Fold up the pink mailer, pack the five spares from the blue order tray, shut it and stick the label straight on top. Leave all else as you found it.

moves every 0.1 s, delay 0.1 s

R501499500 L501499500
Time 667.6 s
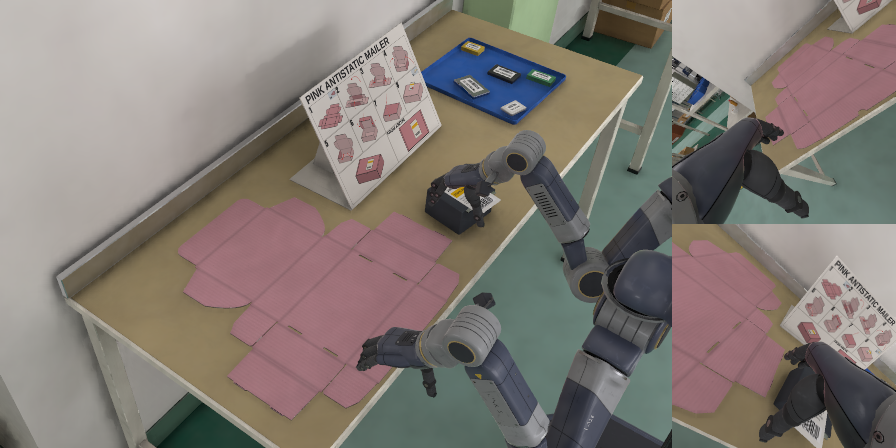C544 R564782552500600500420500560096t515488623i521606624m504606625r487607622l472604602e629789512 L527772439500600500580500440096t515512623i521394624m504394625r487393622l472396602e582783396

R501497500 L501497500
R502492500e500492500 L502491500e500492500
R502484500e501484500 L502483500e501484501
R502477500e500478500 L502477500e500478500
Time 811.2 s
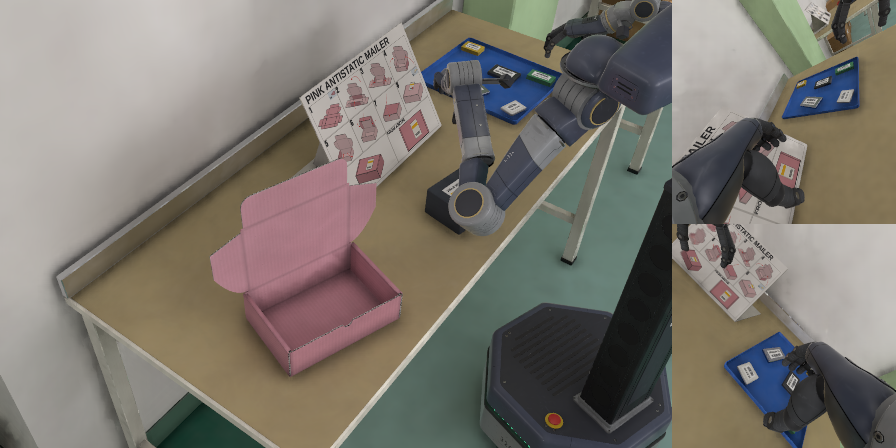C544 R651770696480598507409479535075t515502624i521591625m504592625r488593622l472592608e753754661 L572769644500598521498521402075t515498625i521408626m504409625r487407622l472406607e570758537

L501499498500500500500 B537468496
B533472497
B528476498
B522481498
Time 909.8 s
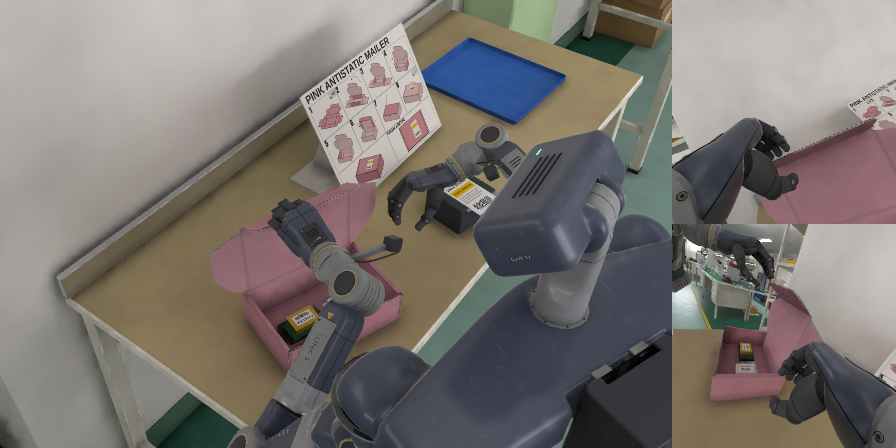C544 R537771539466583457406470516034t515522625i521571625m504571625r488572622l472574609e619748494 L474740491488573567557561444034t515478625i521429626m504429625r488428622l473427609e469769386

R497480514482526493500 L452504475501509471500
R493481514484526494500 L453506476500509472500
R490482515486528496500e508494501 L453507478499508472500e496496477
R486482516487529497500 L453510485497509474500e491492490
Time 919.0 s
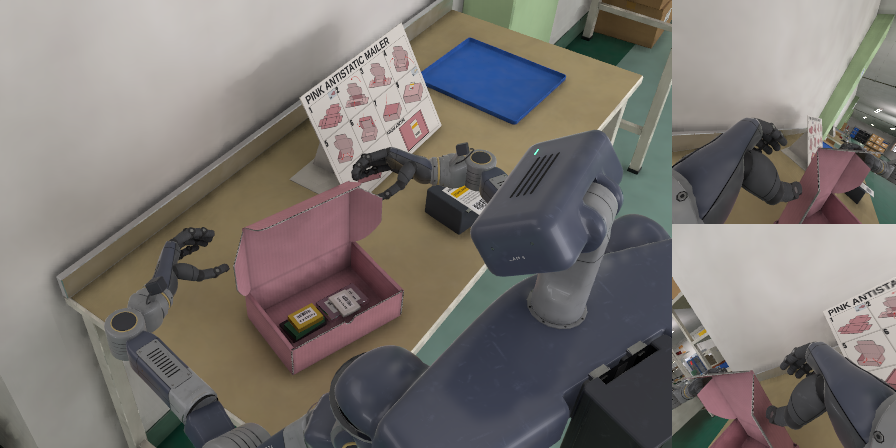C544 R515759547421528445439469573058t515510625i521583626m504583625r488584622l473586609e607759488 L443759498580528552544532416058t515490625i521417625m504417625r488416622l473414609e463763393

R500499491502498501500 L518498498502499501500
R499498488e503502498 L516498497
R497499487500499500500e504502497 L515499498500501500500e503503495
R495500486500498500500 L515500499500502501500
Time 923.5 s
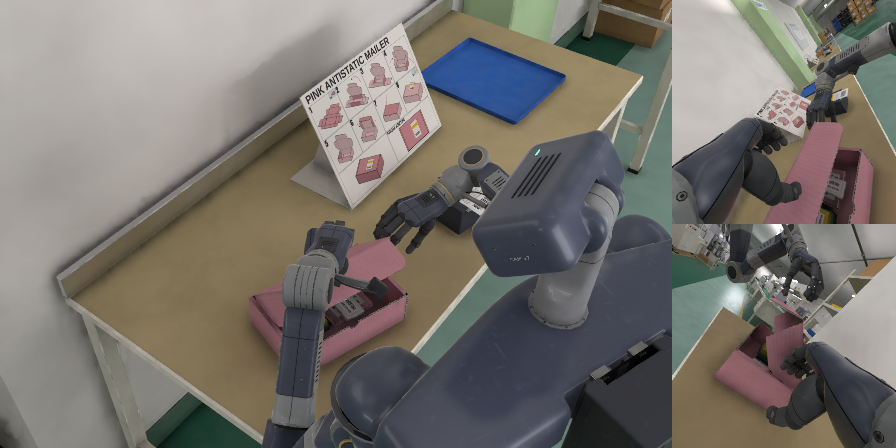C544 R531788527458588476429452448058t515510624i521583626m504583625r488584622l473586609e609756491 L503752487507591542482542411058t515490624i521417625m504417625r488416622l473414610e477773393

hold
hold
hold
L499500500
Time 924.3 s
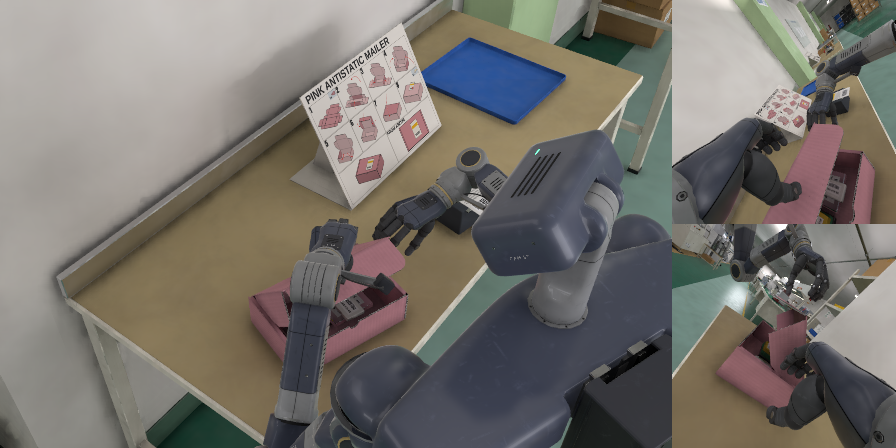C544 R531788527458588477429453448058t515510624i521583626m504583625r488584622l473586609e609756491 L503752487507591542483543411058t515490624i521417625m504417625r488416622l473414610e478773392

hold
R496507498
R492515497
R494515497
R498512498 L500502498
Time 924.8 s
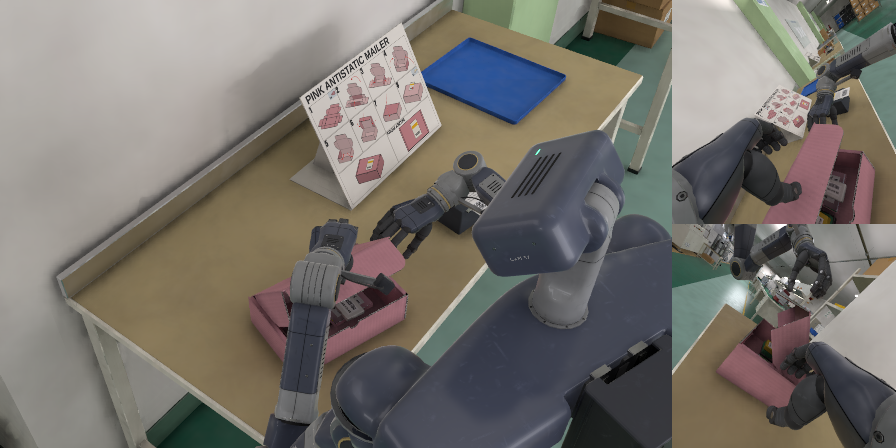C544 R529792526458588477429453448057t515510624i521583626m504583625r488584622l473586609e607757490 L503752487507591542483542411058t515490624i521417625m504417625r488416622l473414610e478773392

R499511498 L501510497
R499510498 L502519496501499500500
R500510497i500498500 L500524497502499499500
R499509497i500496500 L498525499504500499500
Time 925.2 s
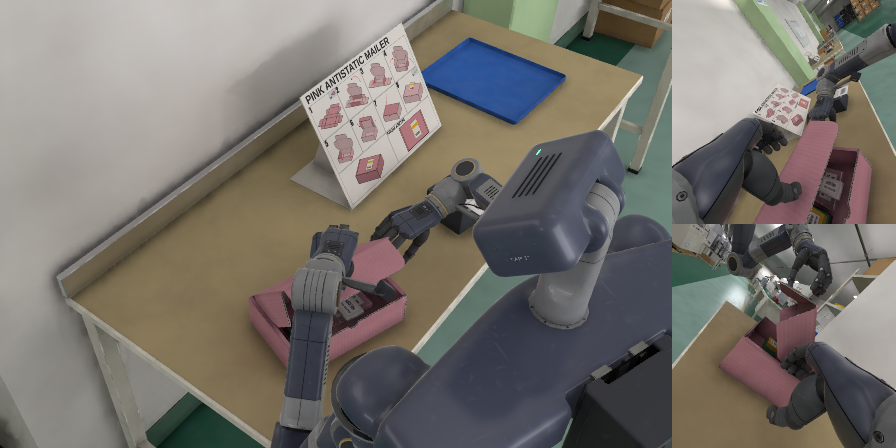C544 R529794526457587477430451448061t515510624i521587626m504585625r488584622l473586609e606757490 L503758486507590543484543411058t514489624i521417625m504417625r488416622l473414610e485778386

Ri500495500m500497500 L496525502506500499500
R498508497501499497500i500494500 L496525503506500499500
Ri500494500m500496500 L495525503505500499500
Ri501493500 L495525504505500499500
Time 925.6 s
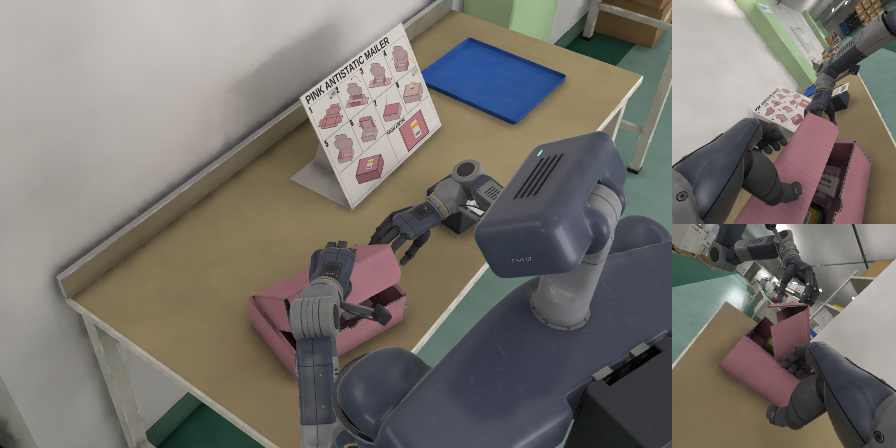C544 R529795526456587476430451448060t515510624i521586625m503585625r488584622l473586609e605757491 L502768487509586550484550415059t516491624i521416625m504417625r488416622l473414610e499783377

Ri501493500m501496501 L496525503505500499500
Ri501492500 L498525500504500499500
L500525497503500499500
Ri500492500 L501523495503500500500
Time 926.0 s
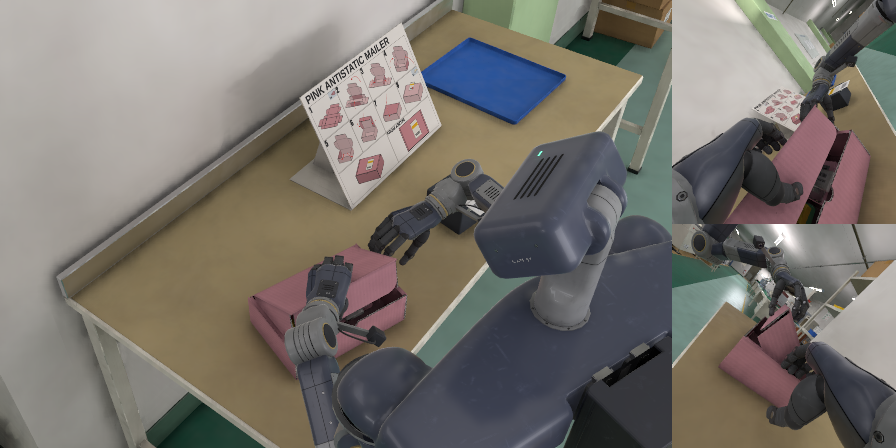C544 R529794526456587476430451448059t515510624i521585625m504584625r488584622l473586609e605757491 L502780488510583555485556419059t517491624i521417625m504417625r488416622l473414610e512784372

Ri500492500 L501515496t497498500
Ri500491500m501496501
L499501500500500500500
Lt496497500
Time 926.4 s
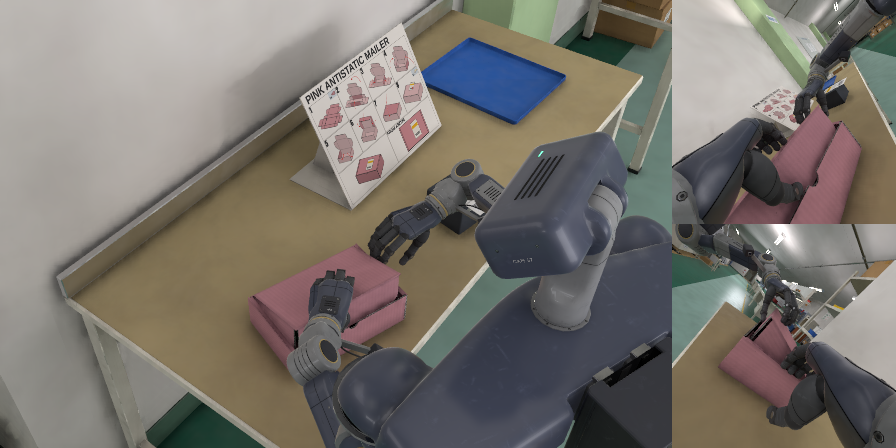C544 R529794526456587476430450448059t515510624i521585625m504584625r488584622l473586609e605757491 L502784487510582557486558420060t516491624i521416625m504417625r488416622l473414610e518784370

Ri500490500 L499500500499500500500
L504500495493499502500i501502501
L508500490486498503500t496497500
Ri500490500 L509504489483497503500i501504501
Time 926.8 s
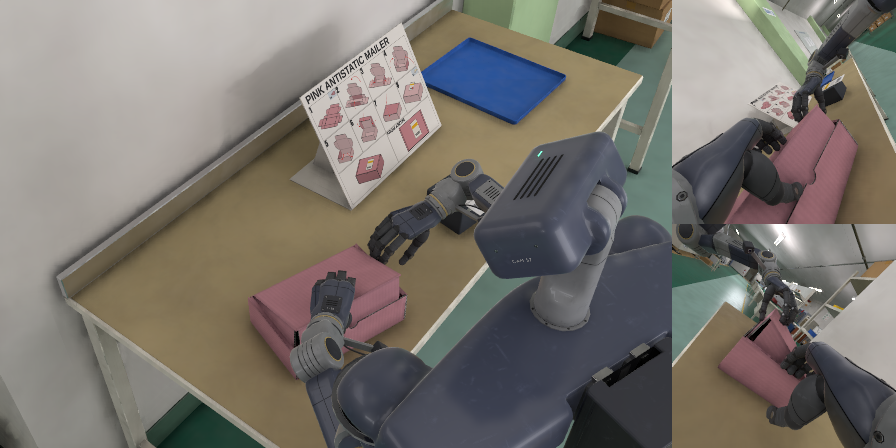C544 R529794526456587476430450448058t515510624i521585625m504583625r488584622l473586609e605757491 L504784484507587548486549414059t513489624i521413626m504417625r488416622l473414610e515784371

Rm500497501 L507510490483496503500t500499500i501505500
Ri500489499 L505513494486496502500t502501500i500506500
Rm500497500 L503515497488497501500
L502515499490498501500
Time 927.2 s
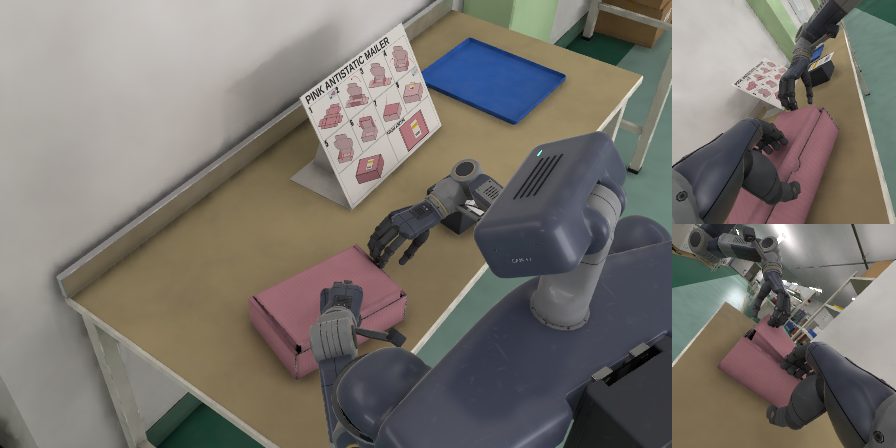C544 R529794526456587476430450448058t515510624i521584625m504583625r488584622l473586609e605757491 L506790481503596527491527404058t514489625i521417626m504416625r488416622l473414610e507784374

L502513500492499501500t501501500i500504499
R501509498i499489500 L501509500495500501500
Rm500498501 Lm500501501
Rm500498501 Li500502500
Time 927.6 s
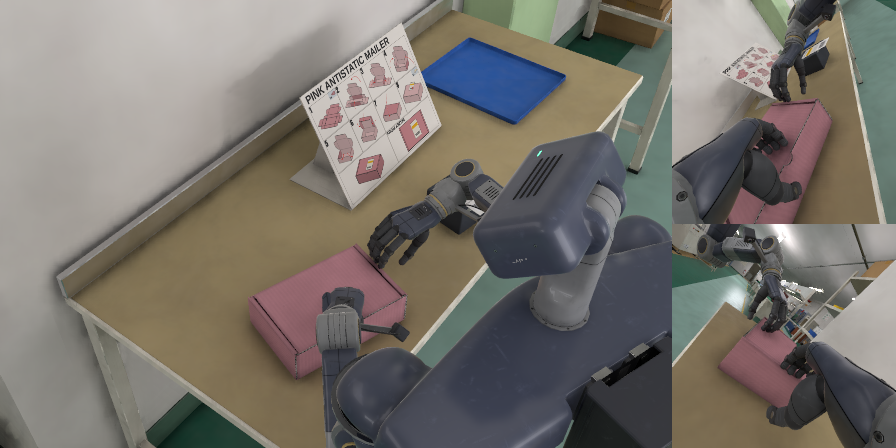C544 R529794526456587476430451448058t515510624i521584625m504583625r488584622l473586609e605757491 L506792481501597522491522403058t515490625i521418625m504416625r488416622l473414610e503783376

Ri500488500 Li500501500
R500507499t500504500i500494500m500498500r500496500l500497500 L500502500t500496500i500506500m501504501r500504500l500503500
R503497500t500512500i500499500m500499500r500488500l500489500 L500490500t500495500m500505501r500505500l500509500e483497507
R506485502501501498500t500512500i501500500l500489500 L499477498i500505500r500505500l500503500e473495513
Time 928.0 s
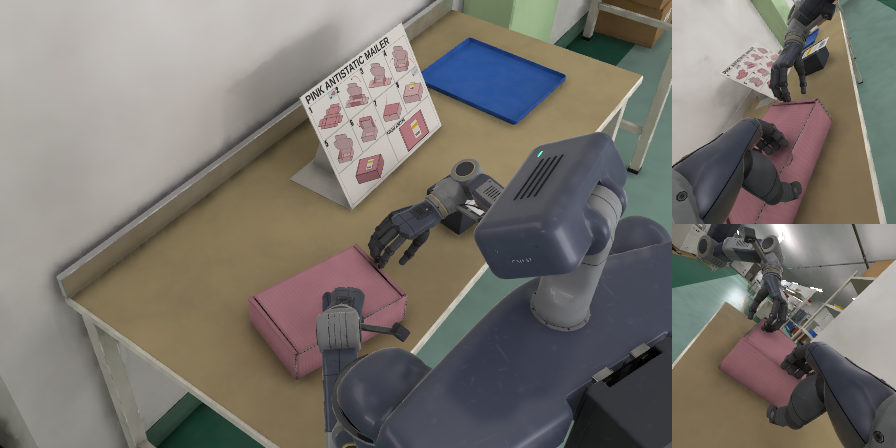C544 R529794526457587476430452448053t515515624i521583626m504582625r488579622l473581610e606757491 L507791481501598521491521403051t515487625i521423625m504419626r488419622l473418610e500783377

R509475506500508502500t500510500i500501500m500501500l500490500 L489468494500501500500t500496500i500503500m500505500r500505500l500503500e474494512
R512473507500515506500t501505499i500494500m500495500r500502500l500501500 L478469487500503500500t500496500m500505500r500504500l500503500
R513480507499521510500t501500500i500497500m500496500r500497500l500498500 L461479478500505500500t500501500i500499501m500501500r500503500
R512486507499524512500t500501500i500490500m500489500l500497500 L446490472501506499500t500492499i500505500m500503499
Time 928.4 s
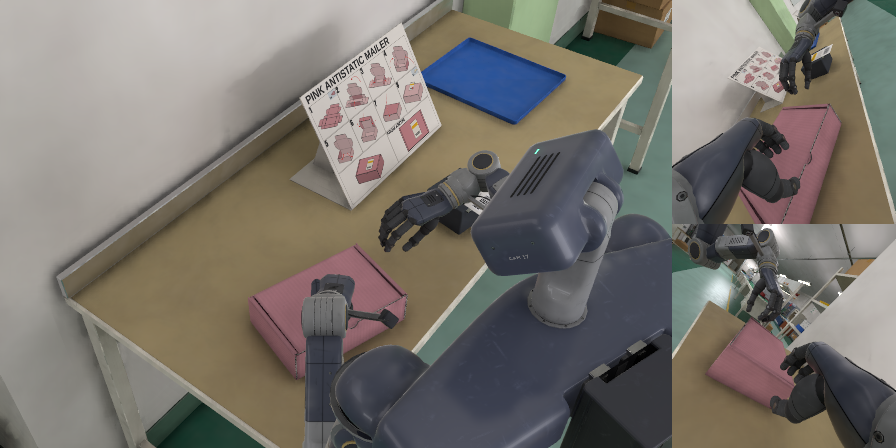C544 R533784530446583485425445463040t515524624i521580626m504579625r488573622l473575610e614763484 L497779476502598521487521403044t515483625i521425625m504424626r488424622l473423610e492781379

R510491508499525513500t500501500i500496500m500498500r500501500l500501500 L439496471501506499500t500498500i500501500m500502500
R509492508499525513500t501517496i500490499m500496499r500502500l500502500e506525461 L438498471501507500500t500491499i500505499m500504499
R509493508498525513500t500501500i500496500m500496500r500498500l500498500 L438497470501507500500t500501500i500498500m500501500
R509492507498524513500i500495500 L438497470500506500500t500502500m500499500
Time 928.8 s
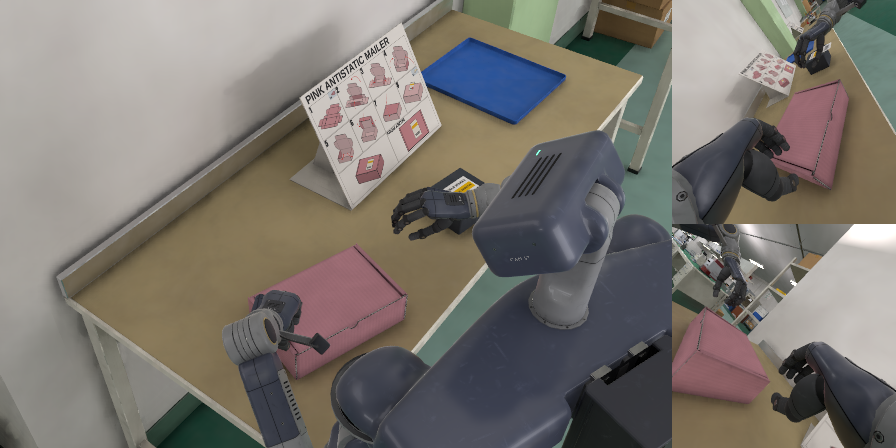C544 R537780535430571507429430493024t516533622i521571625m504573625r488572622l472574610e617774466 L470778463505597523478523405034t515477624i521429625m504427625r488425622l473423610e488780373

R509493507499524513500i500497500m500495500 L439497470500507500500e467486491
R509493508499525512500t501508498i500494499m500498499 L440497470501507499500e465483490
R509492507499525512500t500499500i500499500m500499500 L439497470501506499500
R508493506499523512500 L439497471501506500500
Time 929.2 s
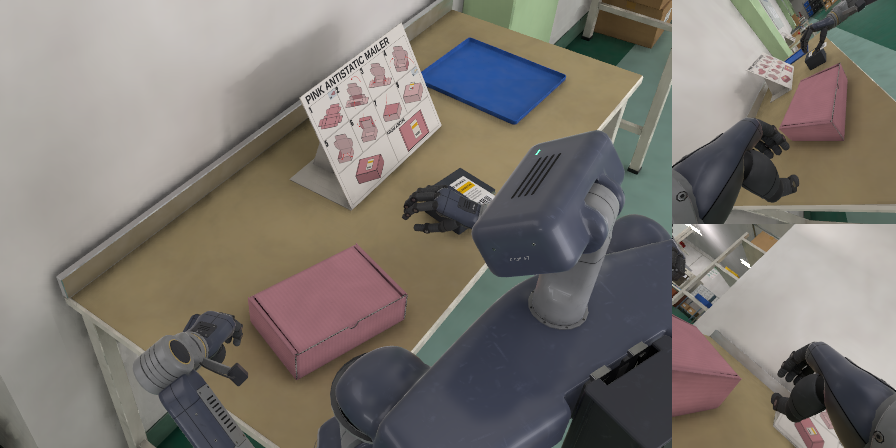C544 R540776540425558533445418519021t516531623i521566625m504569625r488569622l472571610e611782448 L444776449508597523469525408040t515480624i521426625m504425625r488425622l473423610e474773369

R505496504499515508500 L440496471500507500500
R502499501 L440496471500507500500
L440497471501506500500
L445497473501505501500e466463499
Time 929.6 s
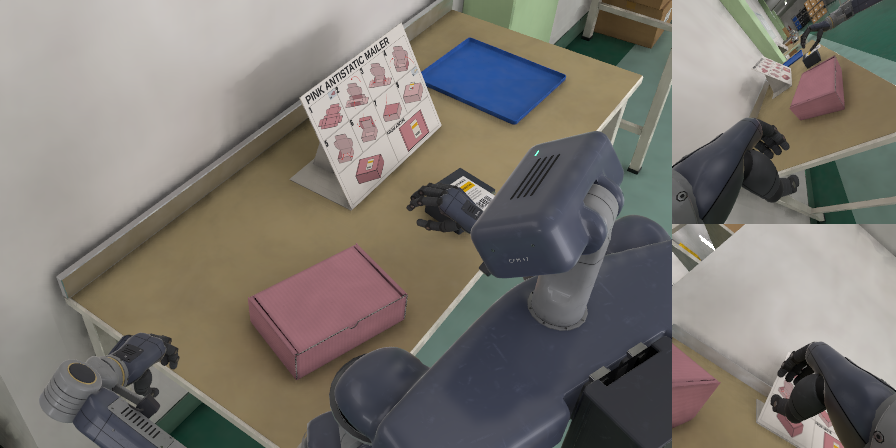C544 R542775541426553542454415527028t515526624i521568625m504569625r488569622l472571610e608783442 L414775435511596524459527413040t515480624i521426625m504425625r488425622l473423610e459761368

L467497483500503501500
L490499494
hold
hold
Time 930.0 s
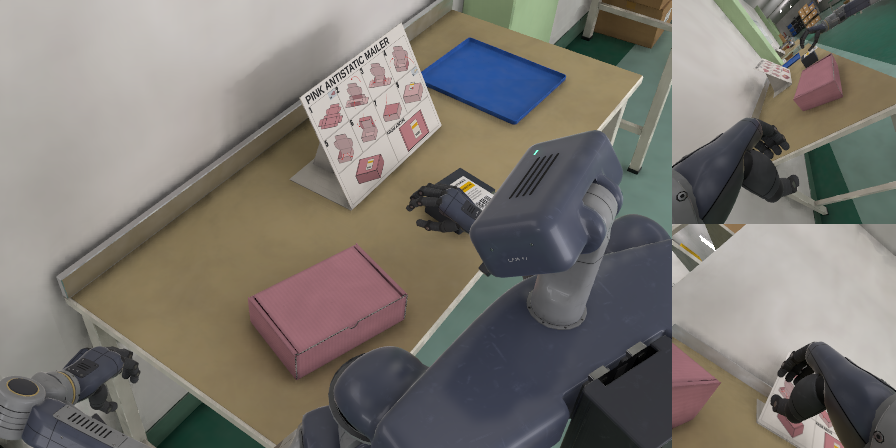C544 R541775541426553542454415527028t515526624i521568625m504569625r488569622l472571610e608783442 L408774432511596524457526414040t515480624i521426625m504425625r488425622l473423610e453754368

hold
L501500499
hold
L502499498
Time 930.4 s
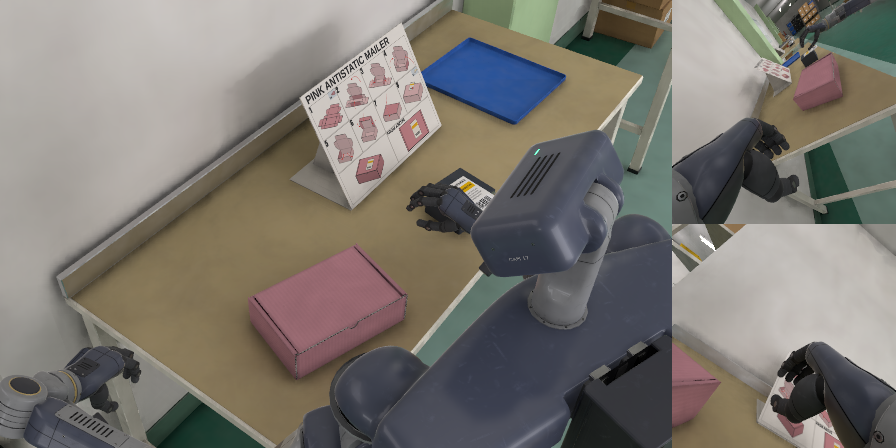C544 R541775541426553542454415527028t515526624i521568625m504569625r488569622l472571610e608783442 L408774432511597524457526413040t515480624i521426625m504425625r488425622l473423610e453754367

L503499499
hold
hold
hold
B499498496
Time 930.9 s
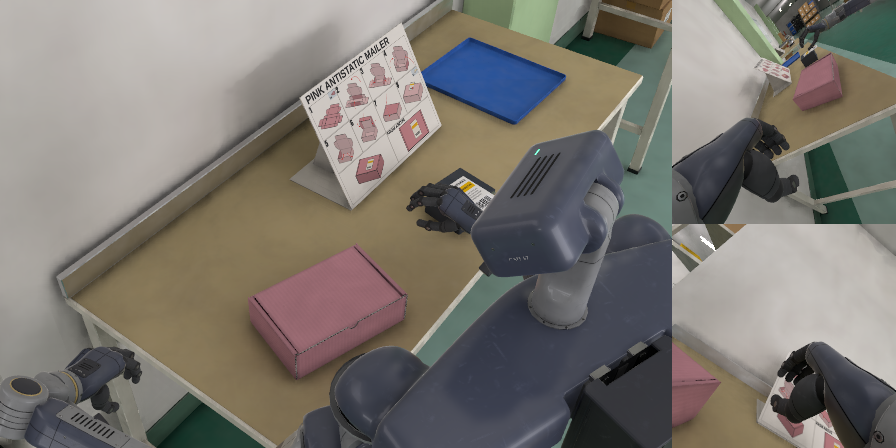C544 R541775541426553542454415527028t515526624i521568625m504569625r488569622l472571610e608783442 L409774432511597524457526413040t515480624i521426625m504425625r488425622l473423610e454754367

B494491483
B487483465
B482476450
R507499500 B479471441
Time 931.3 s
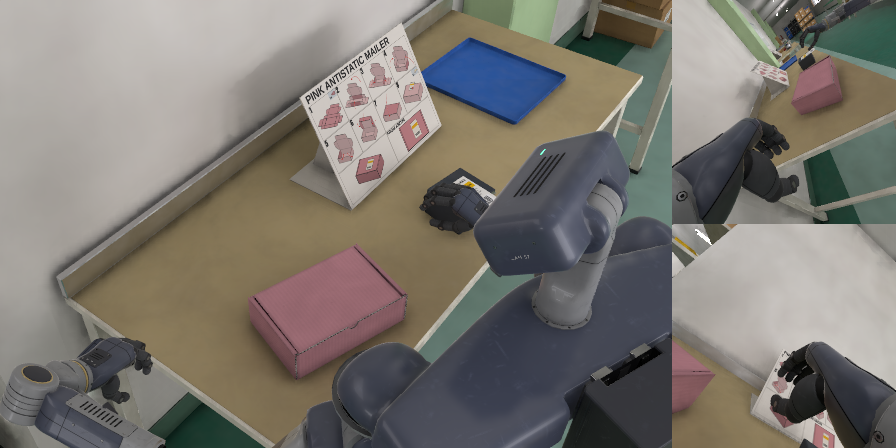C544 R558775542430553547456415530028t515526624i521568625m504569625r488569622l472571610e621783437 L418775443513596523451526417040t515480624i521426625m504425625r488425622l473423610e460755377

B478470438
B479472441
B482477452
B488485467
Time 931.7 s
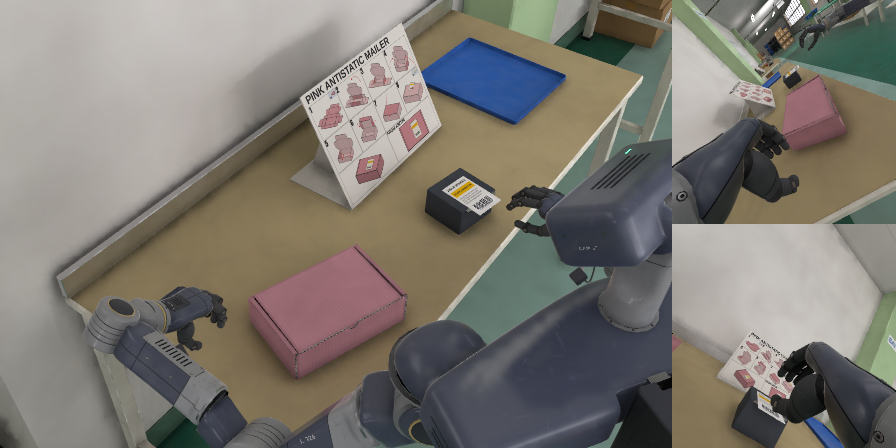C544 R603775540439553559463415537028t515526624i521568625m504569625r488569622l472571610e644783426 L447774467516597520437526427040t515480624i521426625m504425625r488425622l473423610e475754395

B495494485
hold
hold
hold
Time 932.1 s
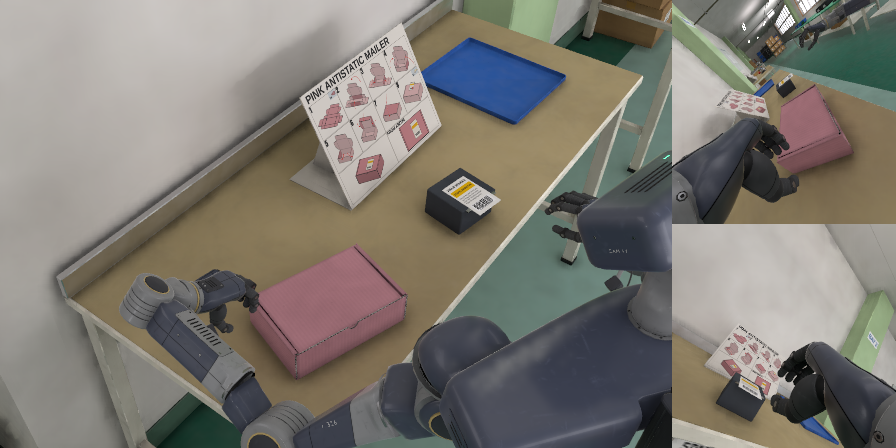C544 R611775538442553562464415539028t515526624i521568625m504569625r488569622l472571610e647783424 L453775472517597519434526430040t515480624i521426625m504425625r488425622l473423610e477754397

hold
hold
hold
hold
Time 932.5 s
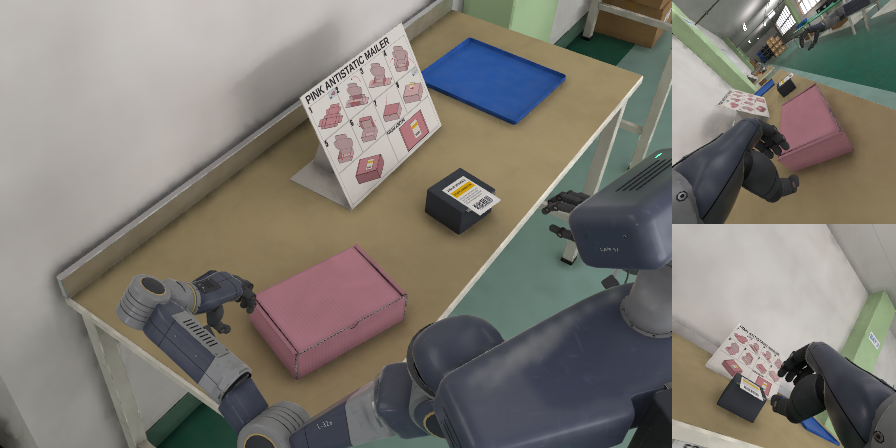C544 R612775538442553562464415539028t515526624i521568625m504569625r488569622l472571610e647783424 L453774471517597519434526430040t515480624i521426625m504425625r488425622l473423610e477754397

hold
R486512519
R471524538
R466529544
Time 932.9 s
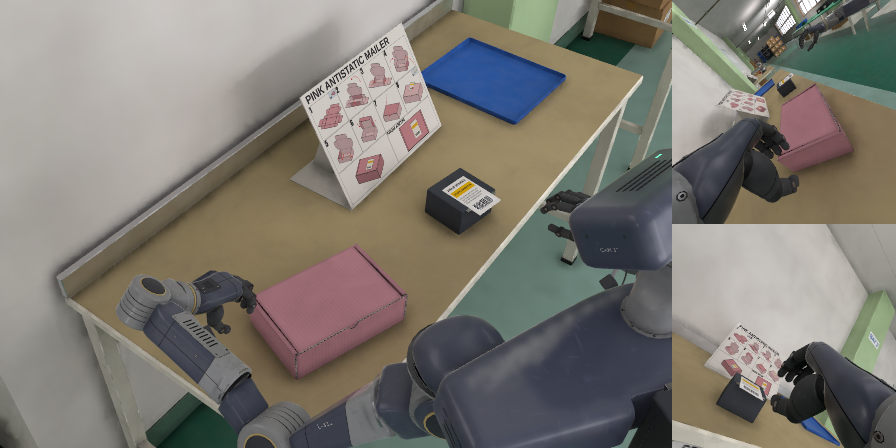C544 R605780546441553561464415538028t515526624i521568625m504569625r488569622l472571610e650781431 L453774471517597519434526430040t515480624i521426625m504425625r488425622l473423610e477754397

R468529542500501500500
R473526534
R479522524
R489512512
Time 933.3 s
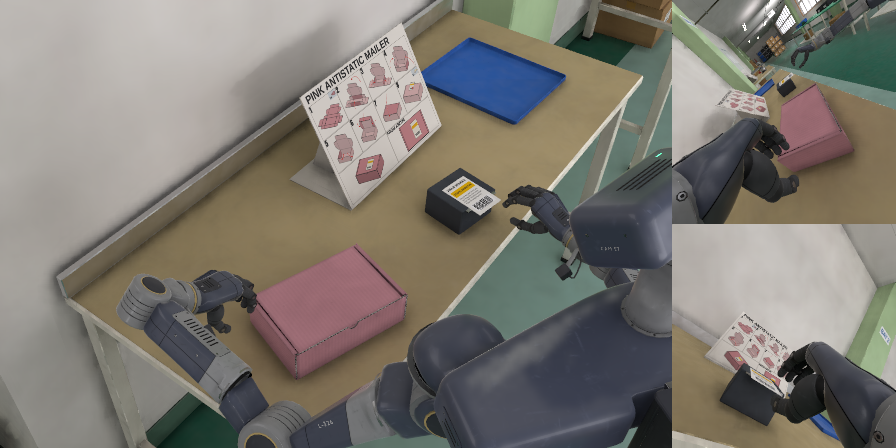C544 R594790560441553561464415539028t515526624i521568625m504569625r488569622l472571610e647777447 L453775472517597519434526430040t515480624i521426625m504425625r488425622l473423610e477754397

R497504503
R501500499500501500500
hold
hold
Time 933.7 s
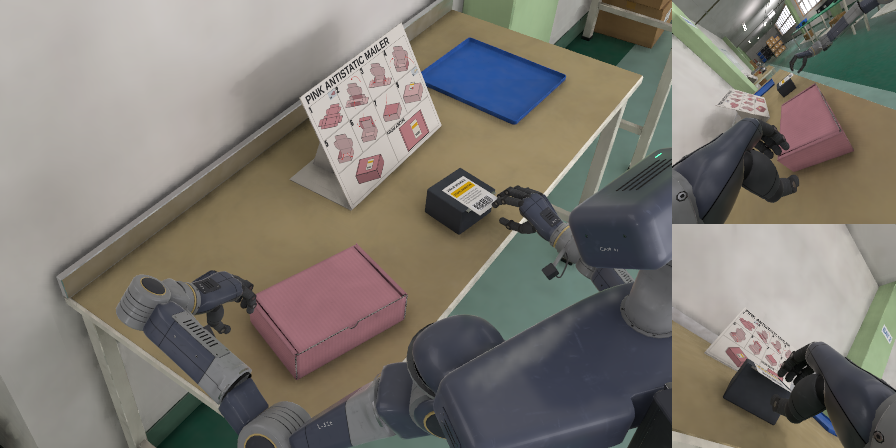C544 R592793562442553562464415539028t515526624i521568625m504569625r488569622l472571610e646777448 L453774472517597519434526430040t515480624i521426625m504425625r488425622l473423610e477754397

hold
hold
R502499500
R503499500
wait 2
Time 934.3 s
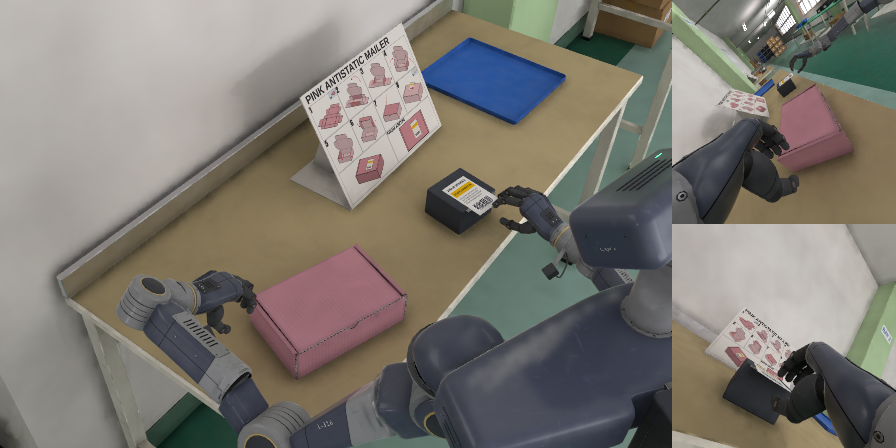C544 R592793562442553562464415539028t515526624i521568625m504569625r488569622l472571610e646777448 L453774472517597519434526430040t515480624i521426625m504425625r488425622l473423610e477754397

hold
R494499506
R488499512
R487499514
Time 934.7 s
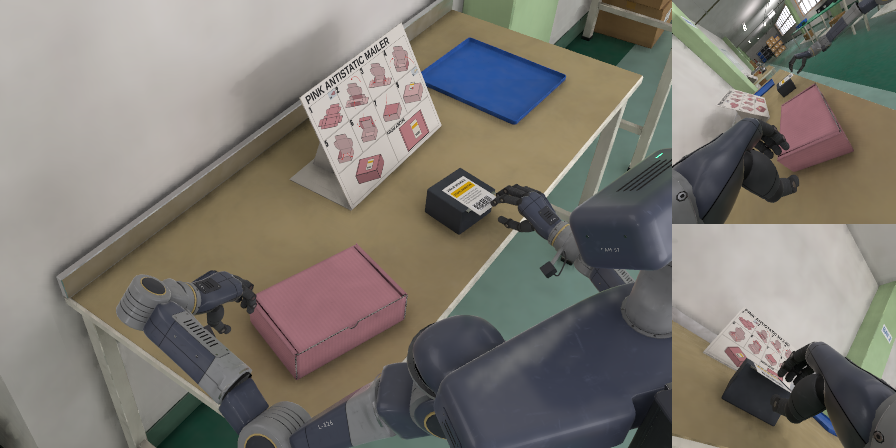C544 R588793566442553562464415539028t515526624i521568625m504569625r488569622l472571610e645775451 L453774472517597519434526430040t515480624i521426625m504425625r488425622l473423610e477754397

R489500513
R494499508
hold
hold
